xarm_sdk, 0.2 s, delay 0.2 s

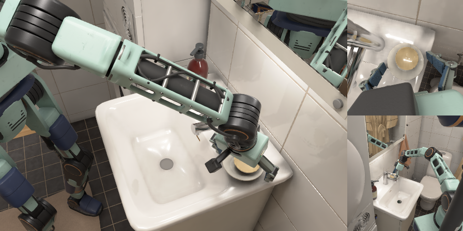R 723 97 871, 10 36 -93, 97 -26 0, 128. Camera 728 -377 1520, -27 63 -73, 92 39 0
arm.set_servo_cartesian([723.1, 97.5, 870.8, 179.8, -21.6, 75.2])
arm.set_gripper_position(787)

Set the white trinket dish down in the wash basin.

arm.set_servo_cartesian([723.1, 97.6, 870.3, 179.7, -21.6, 75.2])
arm.set_gripper_position(541)
